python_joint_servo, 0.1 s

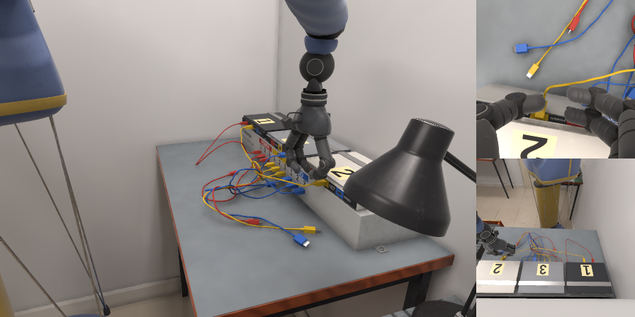R joints 93 84 -109 110 -76 -5 46, 538 -639 130, -3 0 -100, 34 94 -1, 26, tips 0 -25 159, 15 24 160, -15 23 160. Torso joints 861. Camera -112 -1037 464, 66 65 -36, 70 -71 -1
arm.servo_j([1.622, 1.465, -1.905, 1.920, -1.326, -0.085, 0.797])
arm.gripper.move(0.026)
arm.move_thumb(0.000, -0.025, 0.159)
arm.move_index(0.015, 0.024, 0.160)
arm.move_middle(-0.015, 0.023, 0.160)
torso.move(0.861)

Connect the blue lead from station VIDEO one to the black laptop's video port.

arm.servo_j([1.601, 1.429, -1.883, 2.020, -1.336, -0.116, 0.867])
arm.move_thumb(0.000, -0.025, 0.158)
arm.move_index(0.015, 0.023, 0.160)
arm.move_middle(-0.015, 0.024, 0.160)
